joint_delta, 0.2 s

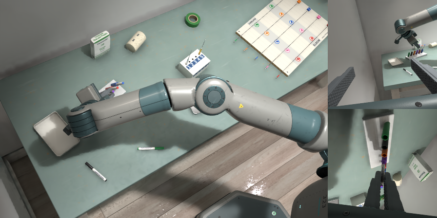R joints 102 4 -125 42 -94 105 -13, 782 -284 101, -6 -72 -69, 69 -53 49, 8. L joints 26 40 12 124 -96 64 -16, 616 278 227, 69 -72 -9, -72 -69 -4, 128. Torso joints 547. Camera 645 231 1133, -4 -45 -89, -97 -21 15

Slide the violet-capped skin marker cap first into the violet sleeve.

R491495498482496493492492
